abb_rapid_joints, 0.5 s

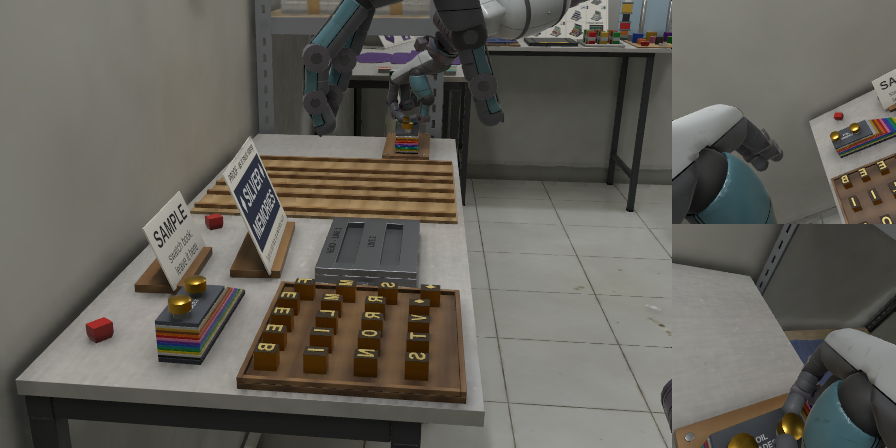R joints 96 82 -85 117 42 -73 93, 633 -528 64, 2 2 -100, 69 -73 0, 8, tips 23 37 133, 26 76 136, 9 54 79. L joints 60 95 -24 127 72 -70 50, 581 468 291, 0 0 -100, -98 -20 0, 119, tips 22 14 152, 30 -130 154, 6 -130 154. Torso joints 444. Base. Camera 545 1114 415, 14 -93 -34, -99 -15 0
T_ROB_R: MoveAbsJ [95.7,82.5,-85.5,116.7,41.9,-73.2,92.7], vmax, fine, tool0;
T_ROB_R: g_MoveTo 8.2;
T_ROB_R: Set_thumb [23.5,36.7,133.0];
T_ROB_R: Set_index [26.4,76.2,135.5];
T_ROB_R: Set_middle [8.7,54.4,79.5];
T_ROB_L: MoveAbsJ [60.5,95.0,-24.0,127.0,71.9,-70.3,50.0], vmax, fine, tool0;
T_ROB_L: g_MoveTo 119.0;
T_ROB_L: Set_thumb [21.6,13.5,151.9];
T_ROB_L: Set_index [29.9,-129.7,153.6];
T_ROB_L: Set_middle [5.8,-130.2,154.5];
Set_torso [444.3];
Set_base [0.0,0.0,0.0];

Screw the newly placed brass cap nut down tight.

T_ROB_R: MoveAbsJ [93.8,87.8,-84.6,114.0,50.6,-48.1,55.8], vmax, fine, tool0;
T_ROB_R: g_MoveTo 12.1;
T_ROB_R: Set_thumb [23.5,32.6,133.0];
T_ROB_R: Set_index [26.1,79.1,135.0];
T_ROB_R: Set_middle [8.7,53.3,80.5];
T_ROB_L: MoveAbsJ [60.4,94.9,-24.0,126.8,71.9,-70.2,49.9], vmax, fine, tool0;
Set_base [0.1,-0.1,0.0];
